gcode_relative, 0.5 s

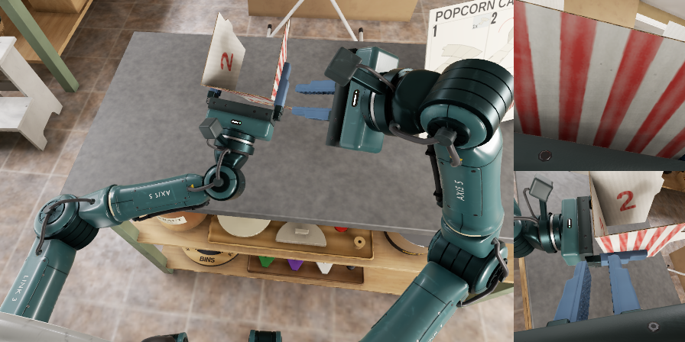R 437 -229 1199, 58 58 -57, 78 -20 59, 19. L 569 -162 1146, 84 -29 46, -33 -94 1, 100. Base. Camera 121 -170 1556, 50 2 -86, -3 -100 -4

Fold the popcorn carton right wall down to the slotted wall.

T1 G91 G1 X20.2 Y-74.8 Z-81.9 A8.9 B4.4 C2.4 S14.9
T2 G91 G1 X-12.3 Y6.2 Z5.5 A-1.9 B-2.6 C-18.5 S95.0
